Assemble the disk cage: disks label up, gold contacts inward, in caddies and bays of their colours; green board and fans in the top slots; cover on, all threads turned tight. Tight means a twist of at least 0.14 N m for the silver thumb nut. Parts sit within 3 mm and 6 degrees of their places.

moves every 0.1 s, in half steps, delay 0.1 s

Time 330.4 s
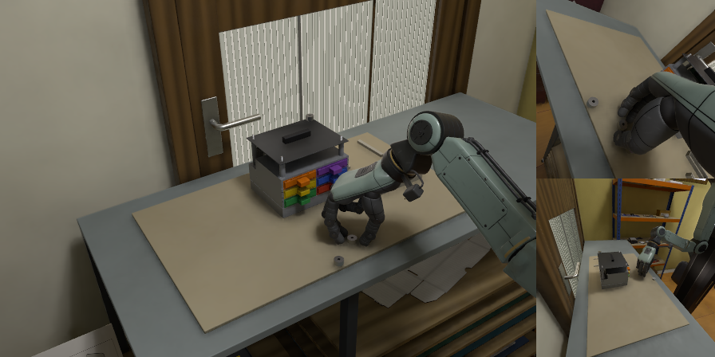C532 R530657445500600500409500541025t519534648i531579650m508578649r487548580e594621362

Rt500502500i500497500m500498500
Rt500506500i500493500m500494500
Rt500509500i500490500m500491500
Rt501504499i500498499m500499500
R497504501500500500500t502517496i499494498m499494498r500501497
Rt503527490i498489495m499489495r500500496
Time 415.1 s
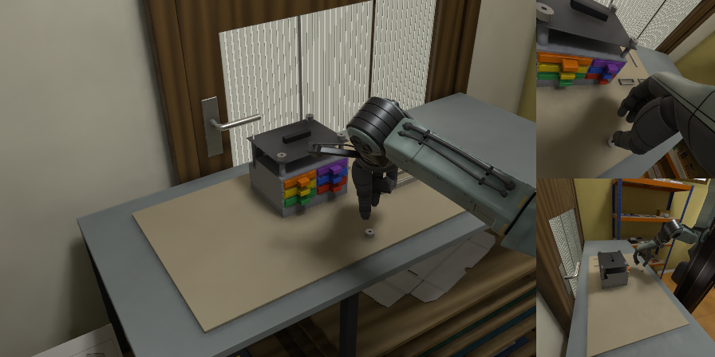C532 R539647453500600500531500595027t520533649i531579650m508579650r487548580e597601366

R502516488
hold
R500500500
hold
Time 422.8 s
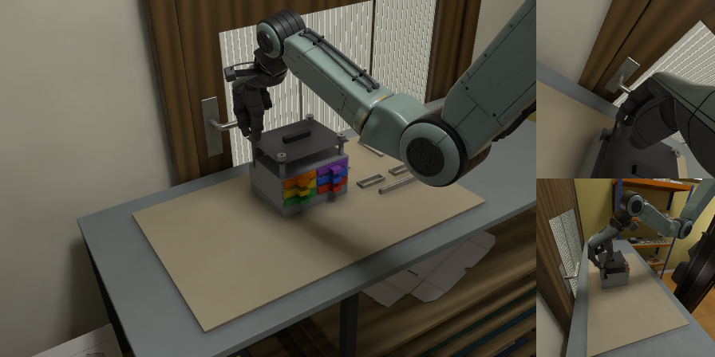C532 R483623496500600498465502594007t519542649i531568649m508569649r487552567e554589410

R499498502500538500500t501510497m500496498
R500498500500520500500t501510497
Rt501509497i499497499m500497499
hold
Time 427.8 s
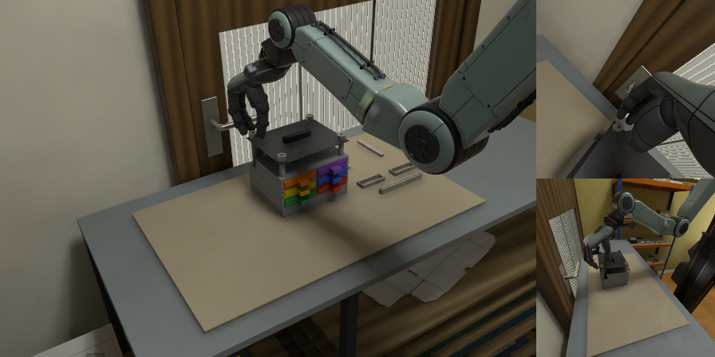C532 R482623498503600498433504574021t515534649i531573650m508574649r487548579e556588415

R481500471502490501500t506508499
R495500468500492500500t505509498
R515500478500492500500t501502500
R527498496499492502500t499499500
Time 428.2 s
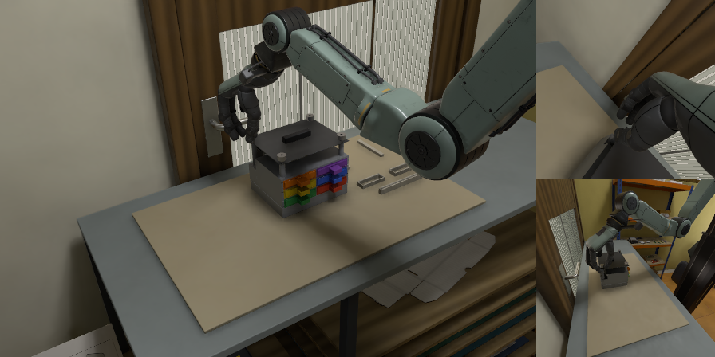C532 R479623492502600498428503569016t521539648i531574650m508575649r487548579e556589413

R534500513497492501500
R534502528498490499500
R537504538501490498500t499499500m500493498
R533502536500492500500m500492498
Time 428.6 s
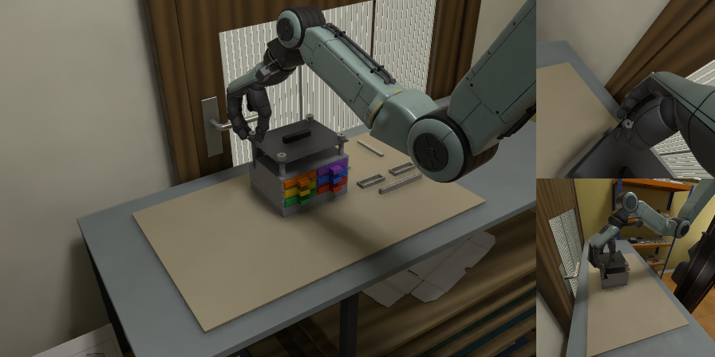C532 R484623494502600498423502564019t520538648i531574650m508580651r487548579e559589414

R518502531498494499500m500497499
R496500522498492499500i498493498m500500501
R478500507501492498500i499494499m500501501
R469500492501492498500i500498500
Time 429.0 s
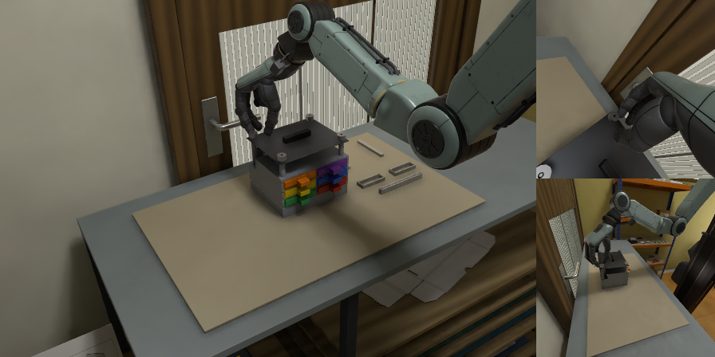C532 R487623500502600498419503558017t520538648i531575650m508573649r487548579e559587419

R470500482500490500500i500500501
R476500478502490501500i500501500
R480498475501490503500t503503500i500501500
R480498473499492502500t505506500
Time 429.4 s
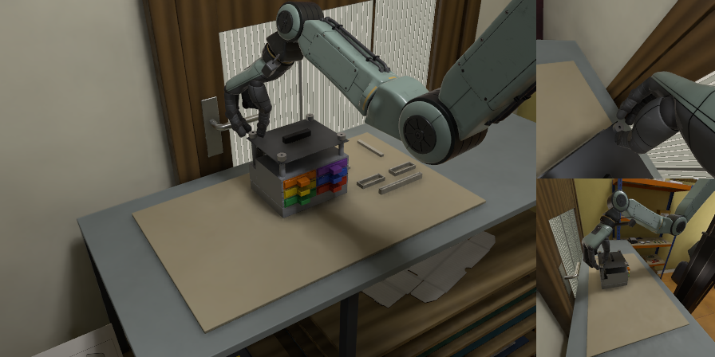C532 R482623498503600499415503553021t515533649i530573650m508574650r487548579e557586419

R487500467500492500500t506508499
R502502467500490500500t504508499
R519502484500490500500t501503499
R529498503498492499500t499499500
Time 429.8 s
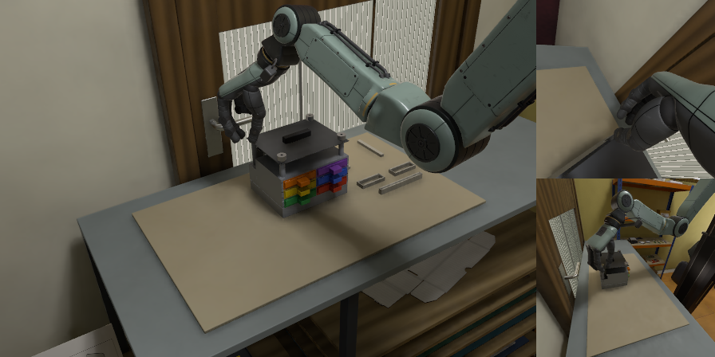C532 R480623491503600499411503546015t521539649i530574650m508574650r487548579e557588416

R530498522498492499500
R526500538500492500500m500498499
R525504546500492500500
R522502543498492499500m499493497
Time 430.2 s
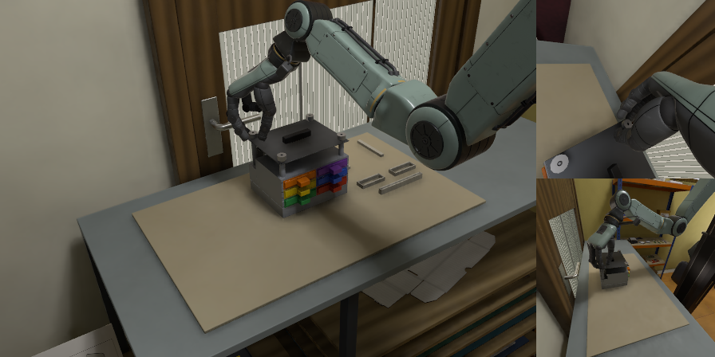C532 R485623494502600499408502540019t520539648i530574650m509580652r487548579e559587418

R509500533500492500500
R492500521500492500500i499493498m500499500
R488500508i499494498m500501500
Ri500498500
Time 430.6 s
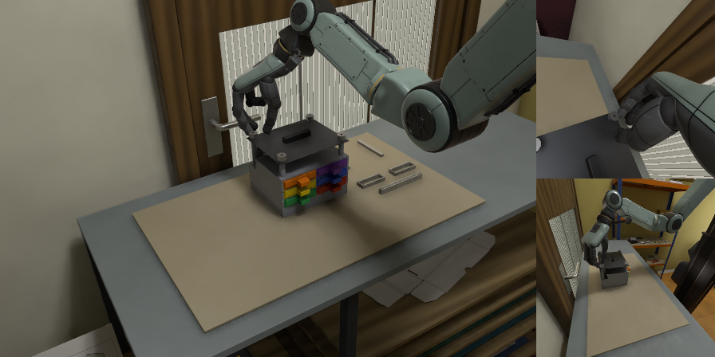C532 R486623501502600499406503534016t520538649i531575650m508573649r487548579e558583425

Ri500501500m500501500
hold
R500500500i500501500
R490500492
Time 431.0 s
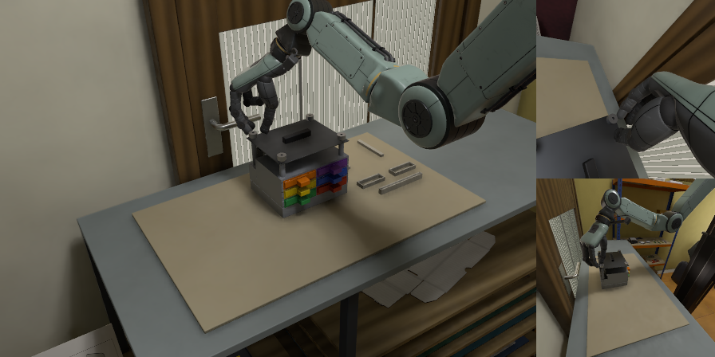C532 R485623502502600499406503534016t520538649i531574649m508574649r487548579e558583425

R479500483
R477500476
R482500474
R484500470
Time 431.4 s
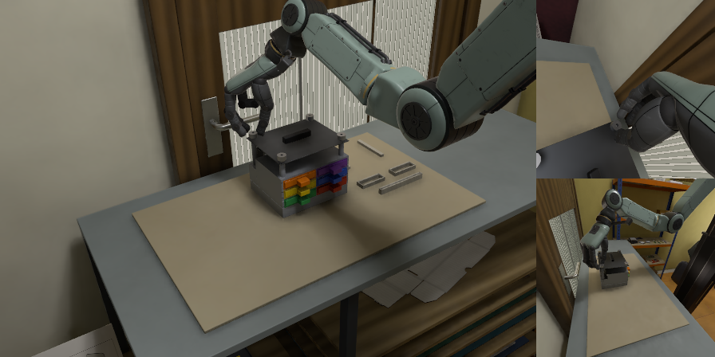C532 R482623499503600499406503534019t517536649i531574650m508574649r487548579e556583423

R484498468t505505499
R493500467t506508499
R507500471t504508499
R520500486t501502500
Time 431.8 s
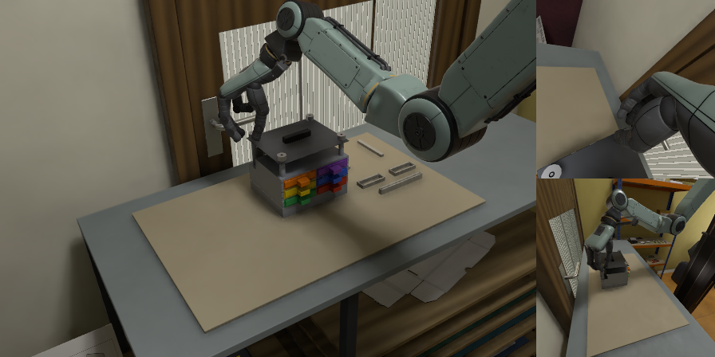C532 R480623492502600499406503534018t520537649i531574650m508574649r487548579e557586419

R528500506t499499500
R525500525
R520502538
R523502547501500498500m499494498
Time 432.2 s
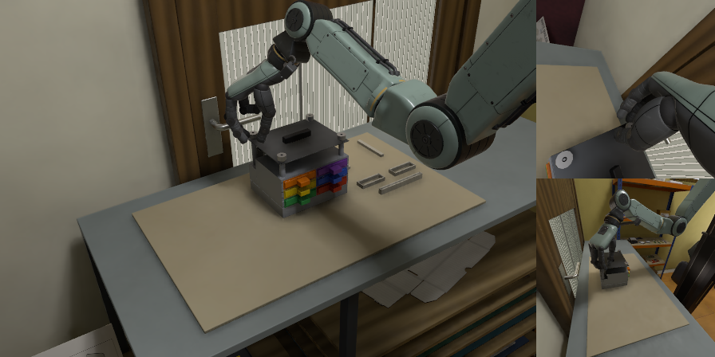C532 R484623492502600499406502533019t520539648i531574650m509579651r487548579e559587418

R521500545m499493498
R508500535
R491502518i499493498m500500501
R479500498i499494499
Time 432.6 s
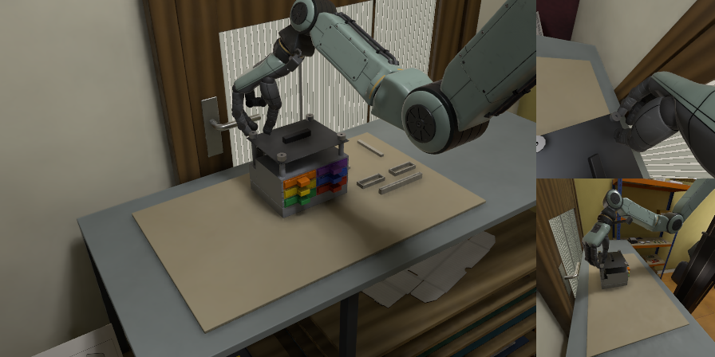C532 R487623501502600499406503533018t520538648i531578651m508573649r487548579e559584424

R476498484i500498500
R480500475i500501500
R485500473
R486500471i500501500
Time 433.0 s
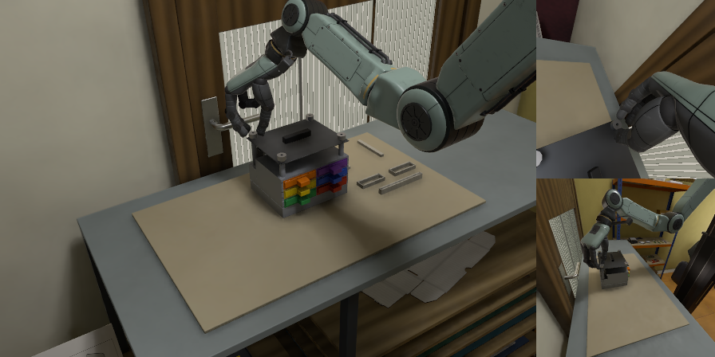C532 R482623499503600499406503534018t518537649i531573650m508574650r487548579e557584423

R486500469t504504500
R493500467t504506500
R503500471t502505499
R515500489t500501499
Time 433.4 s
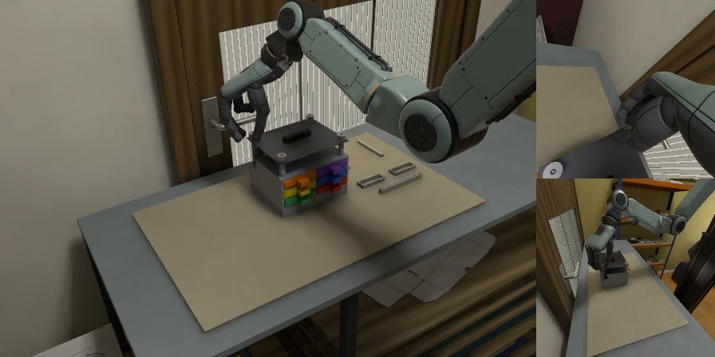C532 R480623492503600499406503533017t520538649i531574650m508574650r487548579e557586419

R522500509t499499500
R522500528
R519500540m500499499
R521502547
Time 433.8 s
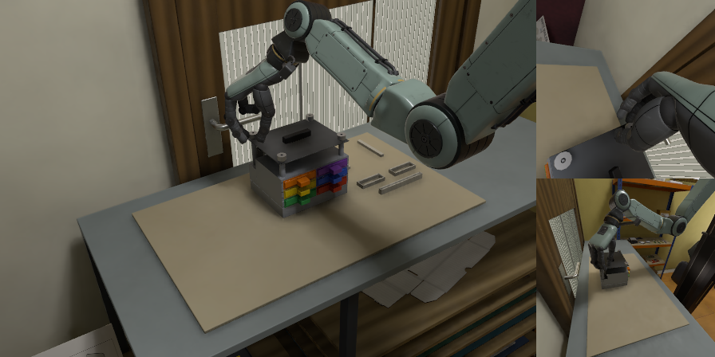C532 R483623492502600499406502533018t520538649i531574650m508578652r487548579e559587419

R518502543m500495498
R507498533
R494498515i499495499m500499500
R482500495m500501500
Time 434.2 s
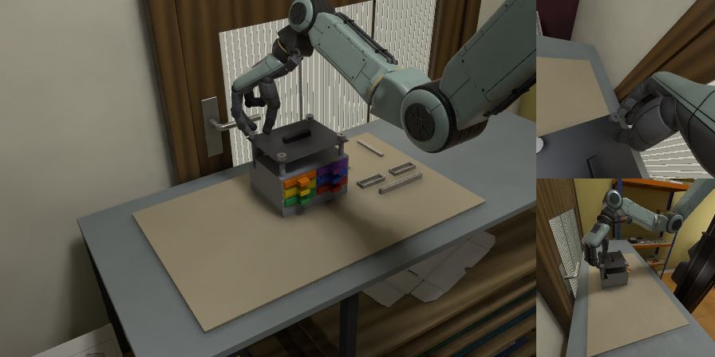C532 R486623501503600499406503533018t519538649i531576650m508574650r487548579e558584424

R477500482
R480500475i500501500
R484500475
R487500472
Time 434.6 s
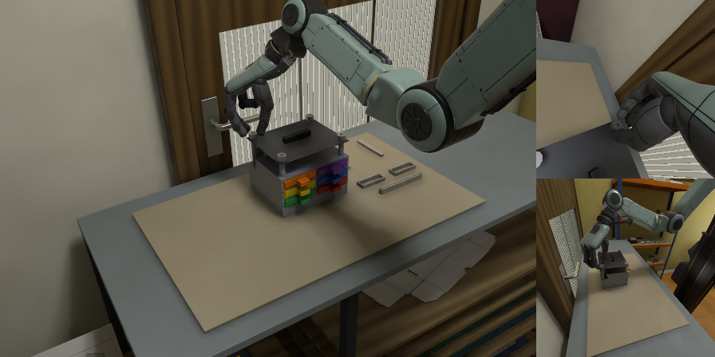C532 R482623498503600499406503534018t517537649i531573650m508574650r487548579e557584423

R486500469t505504499
R493500467t506506499
R504500472t504506499
R515500489t500501500
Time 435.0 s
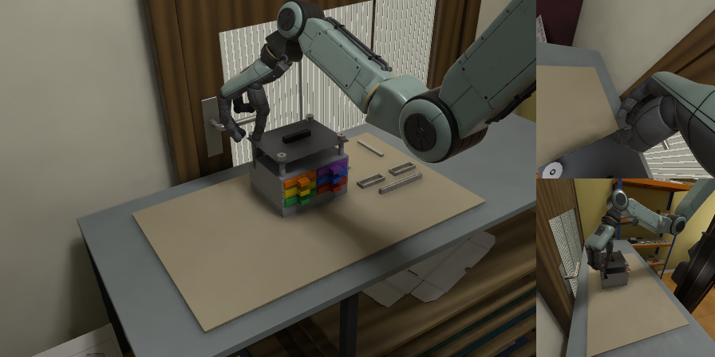C532 R480623492503600499406503533018t520537649i531574650m508574650r487548579e557586419

R521500508
R522500528
R519500540t499499500
R519502546m499496499
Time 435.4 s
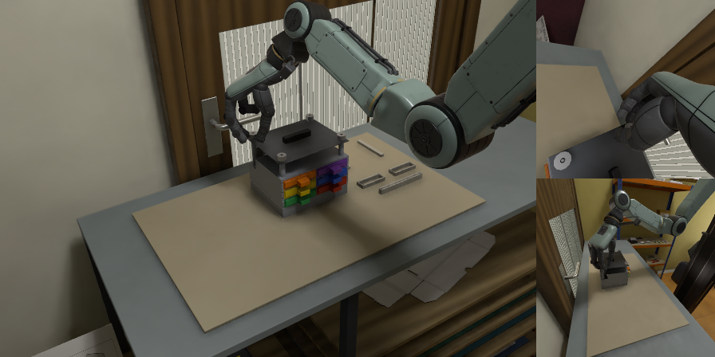C532 R484623492502600499406502533018t520539649i531574650m509578651r487548579e559587419

R518502541m499495499
R507498531i499497500m500498500
R494498515i499495499m501500500
R482500497i500496499m500501500
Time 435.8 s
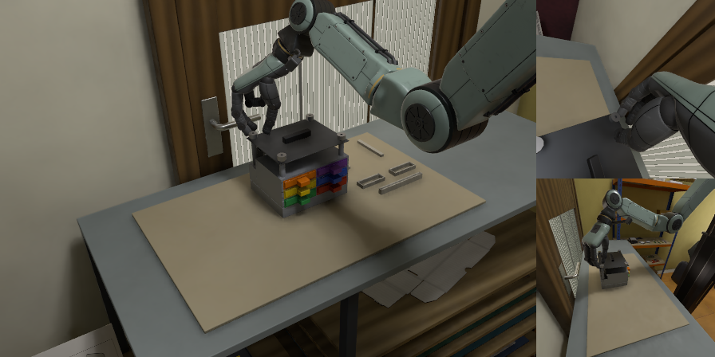C532 R486623501503600499406503533018t520538649i531577650m508574650r487548579e558584424

R476500484i500499500
R480500475
R485500473i500501500
R486500471
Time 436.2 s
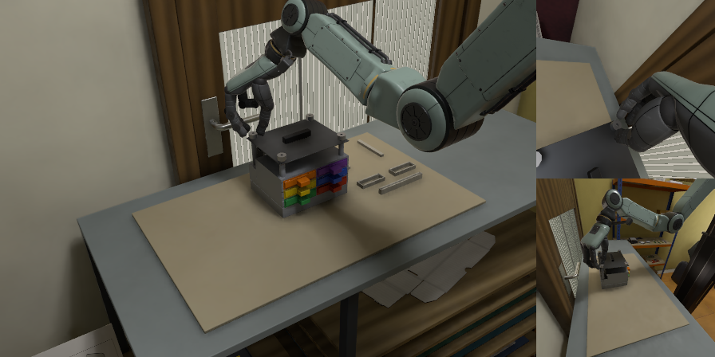C532 R482623499503600499406503534018t517537649i531574650m508574650r487548579e557584423

R486500469t505504500
R493500467t506506499
R503500471t504506499
R515500489t500501500
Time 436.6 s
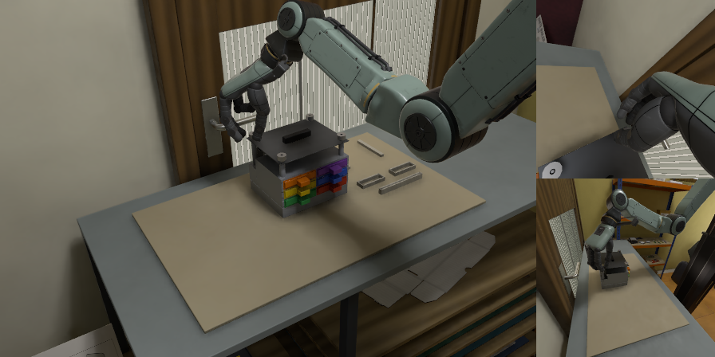C532 R480623492503600499406503533018t520537649i531574650m508575650r487548579e557586419

R523500507
R520500521
R511500528
R503502527m500496499
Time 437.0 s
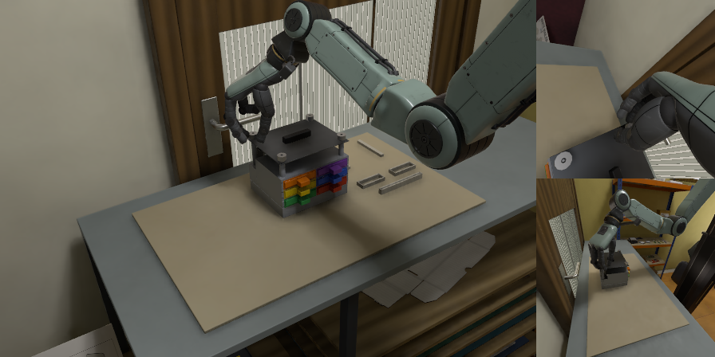C532 R483623492502600499406502533018t520538649i531574650m508578651r487548579e559587418

R497502518m500494499
R497500507m500497499
Rm500499500
R498498499m500501500
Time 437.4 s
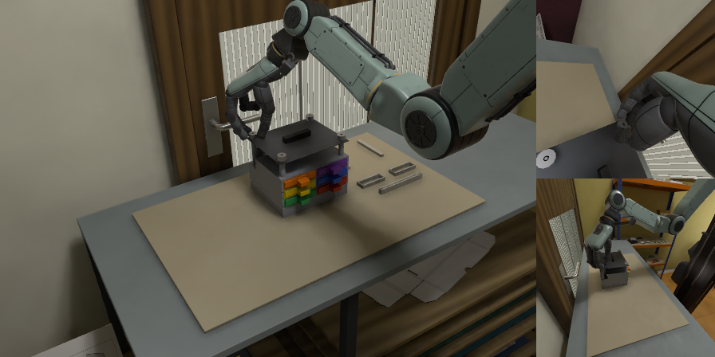C532 R483623496503600499406503533016t520538649i531574650m508573650r487548579e558585421

hold
hold
hold
R509500505
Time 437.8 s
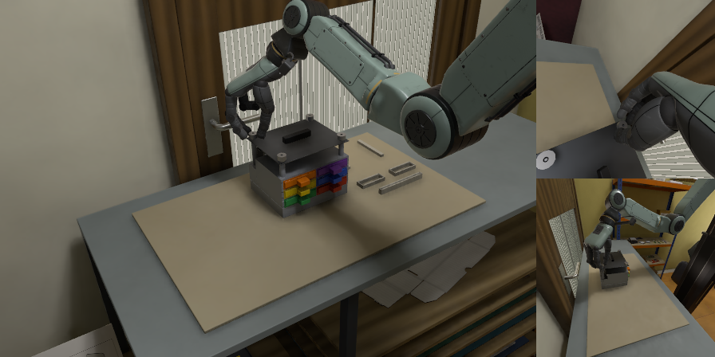C532 R483623496503600499406503533017t520538649i531574650m508574650r487548579e558585421

R517500511
R520500521
R517500528
R505500526i499495499
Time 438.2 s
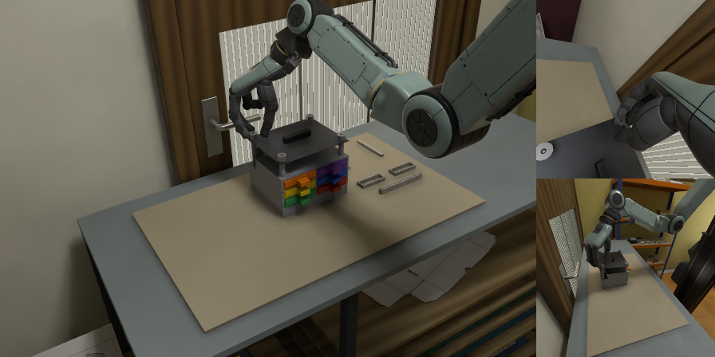C532 R485623498502600499406503533019t520538649i532578651m508574650r487548579e558585422

R491500513i499494499
R482500497
R477500481i500499500
R480500473i500501500
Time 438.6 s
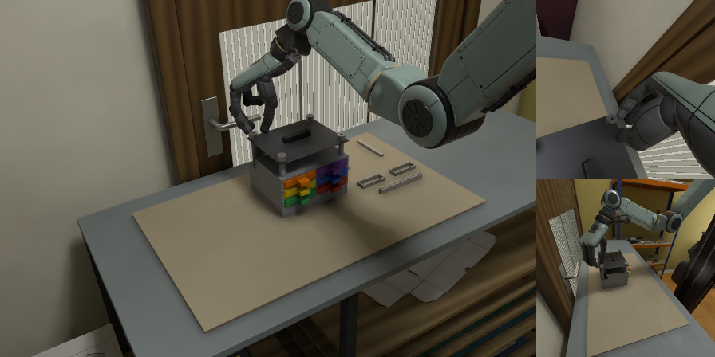C532 R485623501503600499406503533016t520538649i531573650m508574650r487548579e557583425

R484498475
R485500473
R486500469
R494500466t507507499
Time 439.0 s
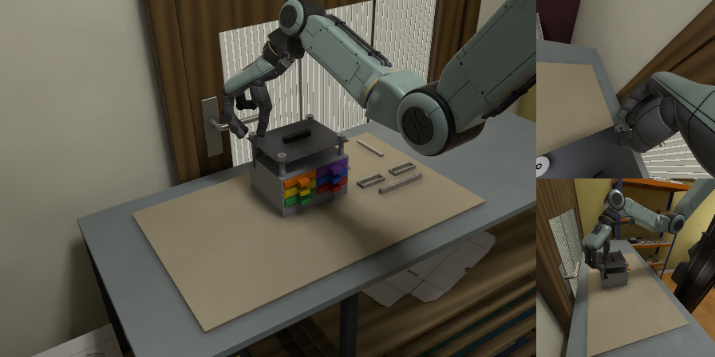C532 R481623496503600500406503533022t514533649i531574650m508574650r487548579e556585422

R501500468t504507498
R513500488t501502499
R522500509t499499500
R523500528
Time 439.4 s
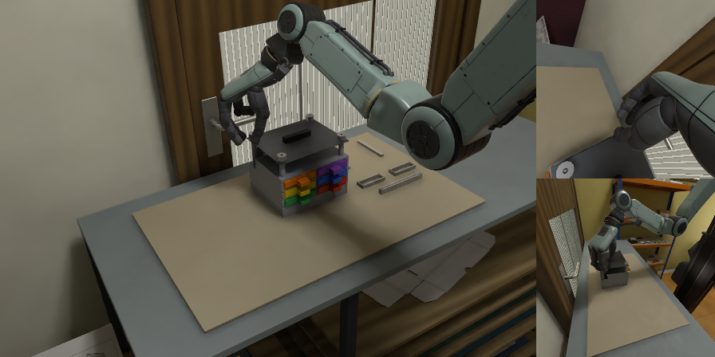C532 R481623490503600500406503533014t521540648i531574650m508574650r487548579e558587417

R519500540
R521500547
R516502541m499496498
R507500531m500499499
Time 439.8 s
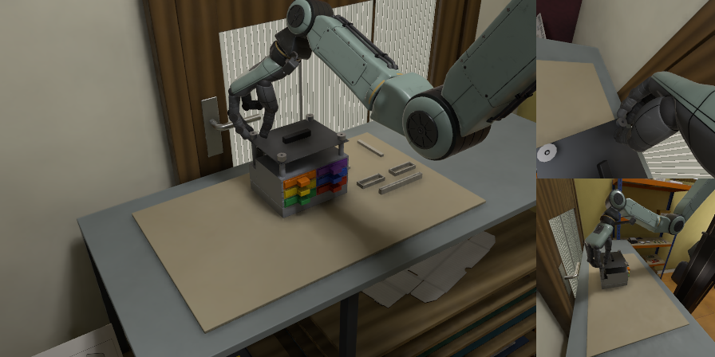C532 R485623497502600499406503533018t520538649i531577650m508575650r487548579e559585422

R494500515i499495499
R482498497m500501501
R477498482i500499500
R480500475i500501500
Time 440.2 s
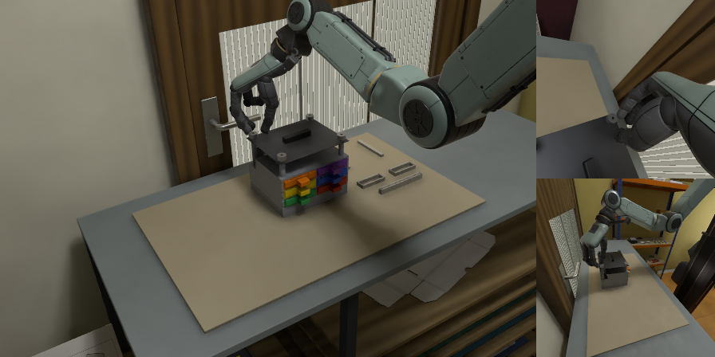C532 R485623501502600499406503533016t520538649i531573650m508574649r487548579e557583425

R485500473
R486500471
R486500469t504504500
R493500467t505507499
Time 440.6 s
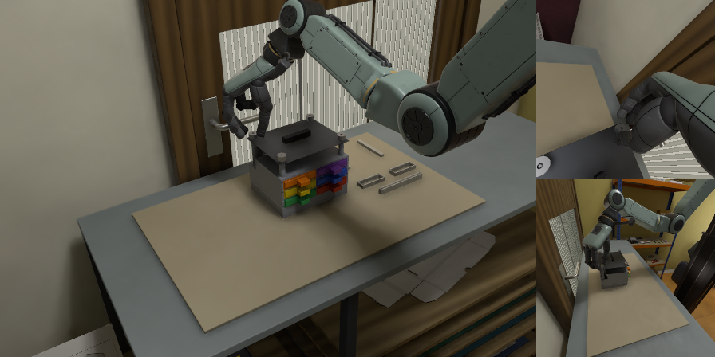C532 R482623496503600499406503533022t515533649i531574650m508575650r487548579e556585421

R502500473t503506499
R515500489t501501500
R521500506t499499500
R519500522
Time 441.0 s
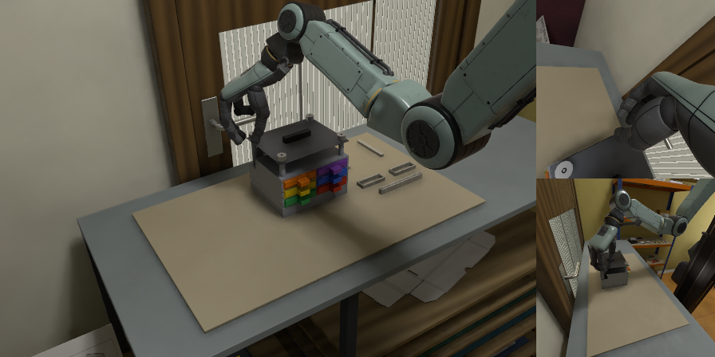C532 R481623490503600500406503533016t521540648i531574650m508575650r487548579e558587418

R511500528
R503500525m500496498
R496502516m500495498
R495500507m500498499
